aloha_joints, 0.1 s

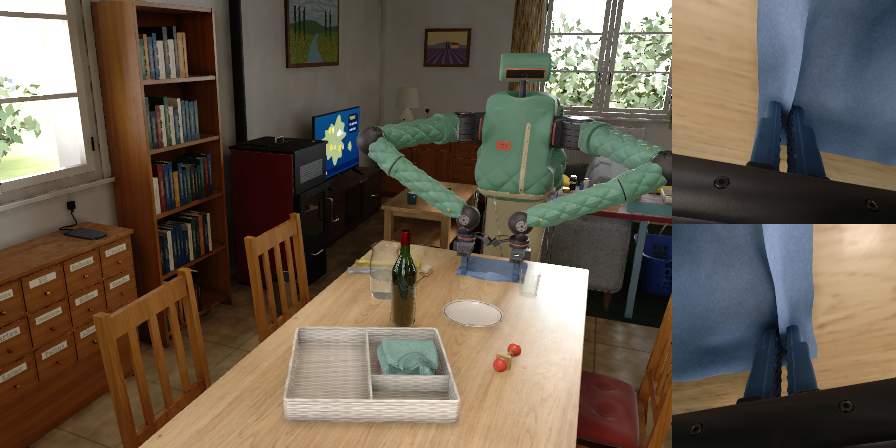R joints 91 32 -120 111 79 -62 -12, 662 -74 13, 0 0 -100, 100 5 0, 7. L joints 87 38 -116 113 76 -66 -9, 654 112 13, 0 0 -100, -100 -5 0, 7. Torso joints 696. Base. Camera 2655 320 811, -87 -40 -30, -42 91 0
[1.526, 0.659, -2.018, 1.967, 1.329, -1.147, -0.152, 0.07, 1.588, 0.560, -2.092, 1.930, 1.377, -1.086, -0.202, 0.06, 0.696, 0.000, 0.000, 0.000]

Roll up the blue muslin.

[1.525, 0.658, -2.019, 1.964, 1.333, -1.147, -0.156, 0.04, 1.587, 0.559, -2.093, 1.929, 1.377, -1.086, -0.202, 0.03, 0.696, 0.000, 0.000, 0.000]
